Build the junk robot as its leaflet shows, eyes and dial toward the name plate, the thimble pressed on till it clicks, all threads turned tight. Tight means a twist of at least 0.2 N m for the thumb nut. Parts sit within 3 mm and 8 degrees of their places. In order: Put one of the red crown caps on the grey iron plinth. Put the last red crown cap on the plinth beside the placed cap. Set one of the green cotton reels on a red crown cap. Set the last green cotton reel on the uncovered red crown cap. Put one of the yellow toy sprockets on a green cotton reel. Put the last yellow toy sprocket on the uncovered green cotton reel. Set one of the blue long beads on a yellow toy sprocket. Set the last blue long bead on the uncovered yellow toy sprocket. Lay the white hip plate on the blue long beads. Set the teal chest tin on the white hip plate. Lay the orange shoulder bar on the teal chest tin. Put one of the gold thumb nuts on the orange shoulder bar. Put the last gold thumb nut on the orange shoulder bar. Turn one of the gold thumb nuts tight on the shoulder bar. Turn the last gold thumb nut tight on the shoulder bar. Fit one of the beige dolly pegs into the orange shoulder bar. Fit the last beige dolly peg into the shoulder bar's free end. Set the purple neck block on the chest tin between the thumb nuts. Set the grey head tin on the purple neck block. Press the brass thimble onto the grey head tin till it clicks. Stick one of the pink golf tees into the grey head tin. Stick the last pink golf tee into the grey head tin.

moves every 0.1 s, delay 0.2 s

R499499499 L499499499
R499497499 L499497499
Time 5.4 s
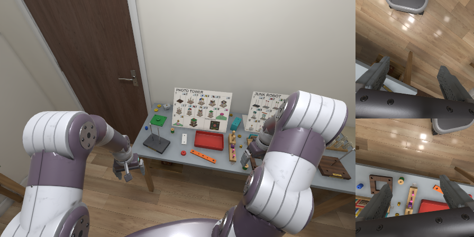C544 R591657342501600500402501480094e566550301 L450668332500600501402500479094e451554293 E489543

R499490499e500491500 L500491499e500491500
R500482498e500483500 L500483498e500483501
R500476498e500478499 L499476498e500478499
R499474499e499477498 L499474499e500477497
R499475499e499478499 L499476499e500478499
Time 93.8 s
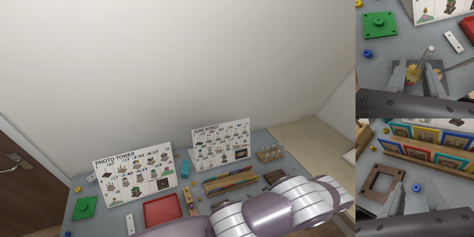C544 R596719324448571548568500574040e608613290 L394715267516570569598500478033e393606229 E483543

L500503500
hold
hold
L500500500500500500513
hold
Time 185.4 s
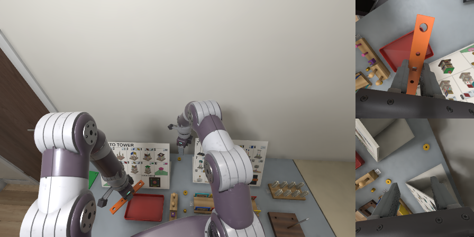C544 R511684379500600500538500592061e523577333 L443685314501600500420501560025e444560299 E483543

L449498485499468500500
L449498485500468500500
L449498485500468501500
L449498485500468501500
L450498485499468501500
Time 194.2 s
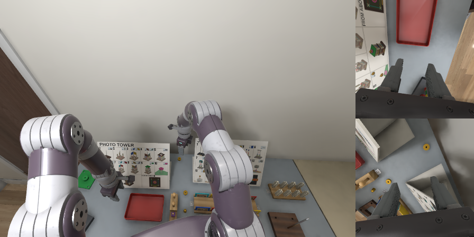C544 R511684379500600500538500592061e523577333 L436687318500600499489499401045e440563300 E483543

L552505514500496499500
L552506513501495499500
L552506513501495499500
L552505514500495499500
L552506514500495499500
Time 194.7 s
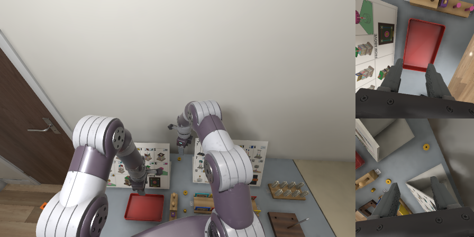C544 R511684379500600500538500592061e523577333 L464691326499600500498500400045e461568304 E483543

L552509513501495499500
L551512513501495499500
L548518513500496499500
L544526511500496499500
L537535510501496499500
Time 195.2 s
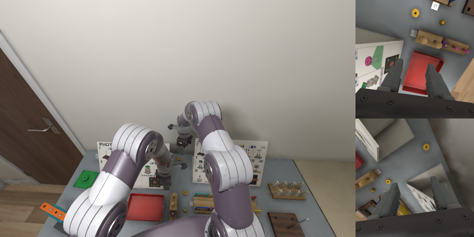C544 R511684379500600500538500592061e523577333 L492695334499600500508500400045e479576304 E483543

L529542508501497499500
L520548504
L512550502501499499500
L505542501
L502530500
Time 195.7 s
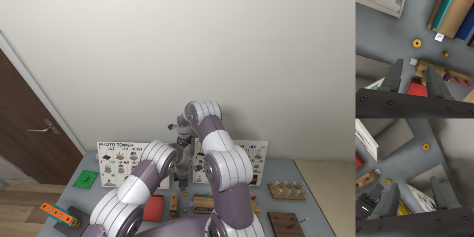C544 R511685379500600500538500592061e523577333 L510715339499600499513499401045e491599307 E483543

L500516499
hold
hold
hold
hold
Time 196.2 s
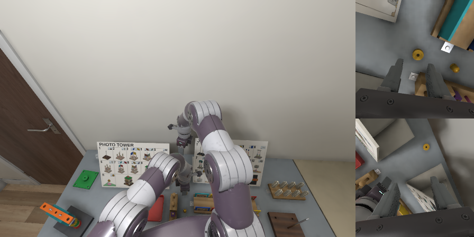C544 R511685379500600500538500592061e523577333 L512728339500600500514500401045e492612308 E483543

hold
hold
L498499498
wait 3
L502504499
L505509498
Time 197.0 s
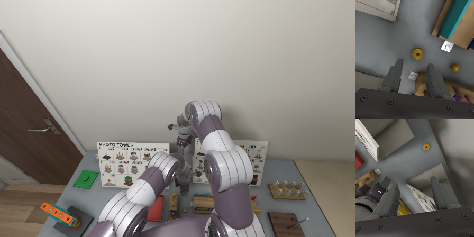C544 R511685379500600500538500592061e523577333 L511728339500600500514500401045e492612308 E483543

L506513498
L506515498
L505514498
L504512499
L502509499
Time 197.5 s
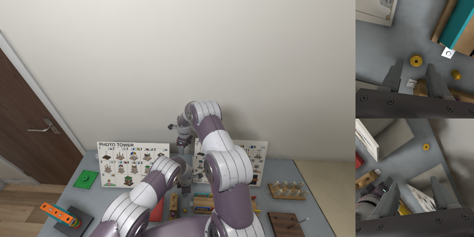C544 R511685379500600500538500592061e523577333 L514734339500600499514500401045e493619307 E483543

L500506498
L500502499
hold
hold
L498499499
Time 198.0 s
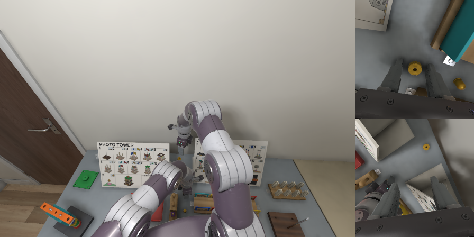C544 R511685379500600500538500592061e523577333 L515739339500600500514500401045e494624306 E483543

L498499498
hold
hold
hold
L499499499500500500472
hold
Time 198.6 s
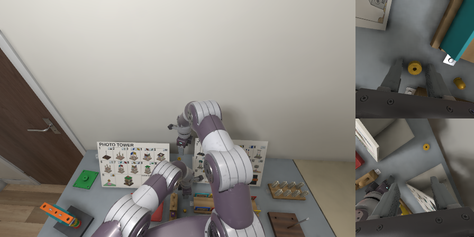C544 R511685379500600500538500592061e523577333 L515739339500600500514500401045e494624306 E483543

hold
hold
L500499499
L500499499501500500492
hold
hold
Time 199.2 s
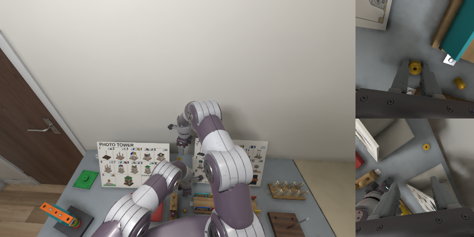C544 R511685379500600500538500592061e523577333 L515739339500600500514500401024e494624306 E483543

R496505507501497502484 L499491499
R493512517501493503500 L499481499
R492524524501491504500 L499466500
R492536526502491505500 L497455500499500500500
R495544522502493505500 L485452501
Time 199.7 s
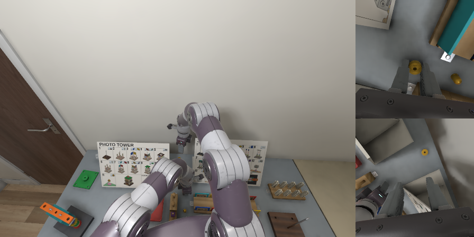C544 R509688385497600500532501595045e523581335 L515733339500600501514501401024e494619307 E483543

R498547517502494503500 L472455502
R500548511502496502500 L461463503
R501547508 L454469504
R502539504 L450474505
R502528502 L449477504
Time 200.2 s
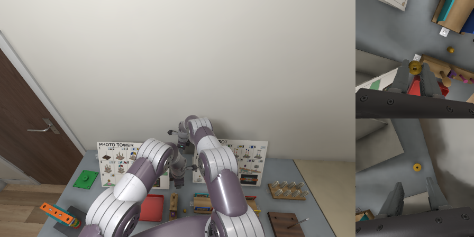C544 R508713395491600501521501598045e523606344 L501711340501600501514500401024e487595308 E483543

R501515500 L449478504
L450479504
L458483503
L470488502
L484494501
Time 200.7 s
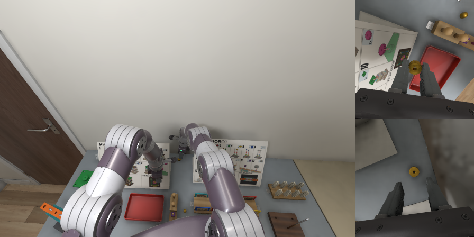C544 R509724396491600502521500598045e524620345 L475699343501600500514500401024e469582310 E483543

hold
L499499499
hold
R499500499500499500496
R498505499
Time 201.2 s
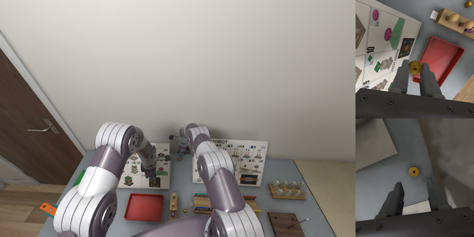C544 R509724396490600502521500598045e524619345 L469697343500600500514500401024e463579310 E483543

R497512500
R495519500
R494522500
R495521499
R497518499
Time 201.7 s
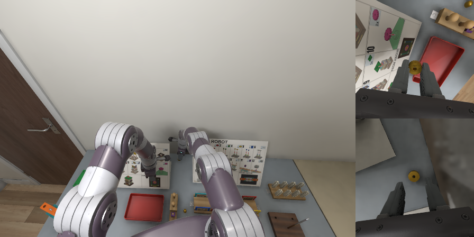C544 R507730396491600501520501598041e524626344 L469697344500600500514500401024e463579310 E483543

R498513499
R499508499
hold
hold
hold
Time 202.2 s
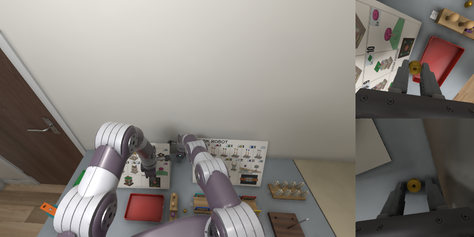C544 R506738397491600501520501598041e523638342 L469697343500600500514500401024e463579310 E483543

hold
R499498498
hold
R499498498
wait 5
R500498498
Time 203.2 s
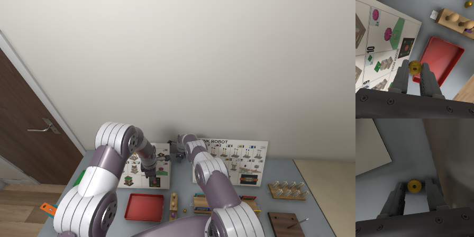C544 R506738397490600502520500598041e523638342 L469697343500600500514500401024e463579310 E483543

hold
hold
hold
R500499498500500500477
hold
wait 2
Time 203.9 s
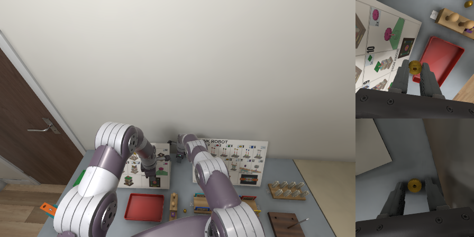C544 R506738396490600502520500598041e523638342 L469697343500600500514500401024e463579310 E483543

hold
R500498499501500500491
hold
hold
hold
R500491498 L494490500500502500500
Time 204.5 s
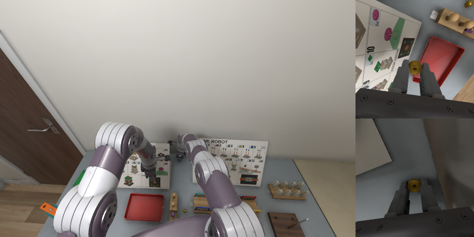C544 R506738397490600502520500598024e523637342 L469697343500600500514500401024e463579310 E483543

R499481497 L487479502500505499500
R499465496500498500500 L480467503500509499500
R499452493499496500500 L475461503500511500500
R499444492499496500500 L478465503500509501500
R500443490499495500500 L484474502500507500500
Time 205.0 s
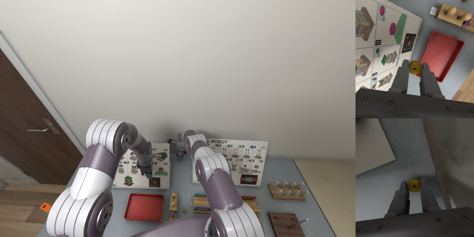C544 R506731396490599503519499598024e523627344 L464689344501600500506500400024e459573307 E483543

R501444486499493500500 L491486500
R503448480499491500500 L497495500
R507460468499488500500
R512475456499484499500
R515493449499482499500
